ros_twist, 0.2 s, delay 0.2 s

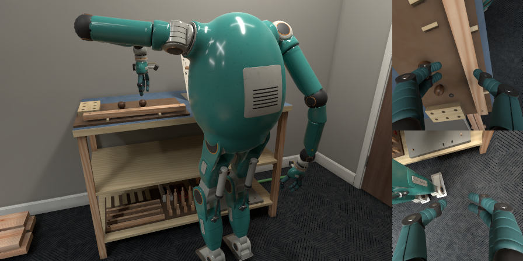R -99 -324 413, 30 13 -94, -24 -95 -21, 39, tips 0 -29 145, 12 28 147, -12 28 147. L 343 287 932, 6 0 -100, -85 52 -5, 60, tips 0 39 146, 12 -38 146, -12 -38 147. Base. Camera -954 673 1237, 82 -43 -37, -47 -88 -1

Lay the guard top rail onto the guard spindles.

right_twist: {linear: {x: 0.000, y: 0.000, z: 0.000}, angular: {x: 0.00, y: 0.00, z: 0.00}}
right_gripper: {position: 0.040}
right_thumb: {thumb_x: 0.000, thumb_y: 0.000, thumb_z: 0.000}
right_index: {index_x: 0.000, index_y: 0.000, index_z: 0.000}
right_middle: {middle_x: 0.000, middle_y: 0.000, middle_z: 0.000}
left_twist: {linear: {x: -0.016, y: 0.050, z: -0.076}, angular: {x: 0.00, y: 0.11, z: 0.57}}
left_gripper: {position: 0.060}
left_thumb: {thumb_x: 0.000, thumb_y: 0.000, thumb_z: 0.000}
left_index: {index_x: 0.000, index_y: 0.000, index_z: 0.000}
left_middle: {middle_x: 0.000, middle_y: 0.000, middle_z: 0.000}
cmd_vel: {linear: {x: 0.000, y: 0.000}, angular: {z: 0.00}}
